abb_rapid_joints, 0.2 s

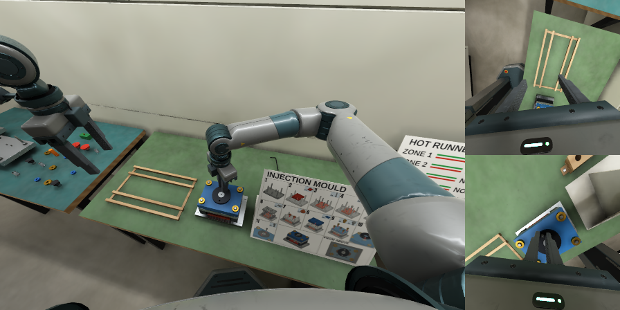R joints 82 18 -95 116 -101 87 162, 464 -1 991, 0 0 -100, -89 -46 0, 16. L joints 134 62 -125 122 -71 84 -35, 477 358 1198, 0 0 -100, 100 4 0, 84. Torso joints 824. Base. Camera 134 -6 1548, 67 -7 -74, -10 -100 0
T_ROB_R: MoveAbsJ [81.7,17.7,-95.0,116.4,-100.6,86.8,162.1], vmax, fine, tool0;
T_ROB_R: g_MoveTo 15.7;
T_ROB_L: MoveAbsJ [133.6,62.4,-124.6,122.2,-71.4,84.4,-34.9], vmax, fine, tool0;
T_ROB_L: g_MoveTo 84.0;
Set_torso [824.4];
Set_base [0.0,0.0,0.0];

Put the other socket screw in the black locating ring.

T_ROB_R: MoveAbsJ [84.0,19.1,-93.5,117.4,-98.1,87.9,159.6], vmax, fine, tool0;
Set_base [0.0,-0.1,0.0];
